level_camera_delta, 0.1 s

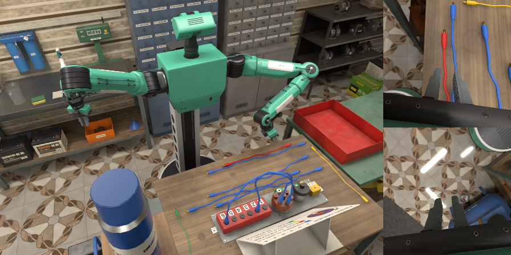R -628 888 1093, 0 100 0, 99 0 -15, 17. L 454 1026 1077, 52 85 11, 22 -1 -98, 22. Base. Camera 1128, -2 65 76, 100 3 0

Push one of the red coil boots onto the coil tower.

R500500500 L530523512506489481500 B500500500
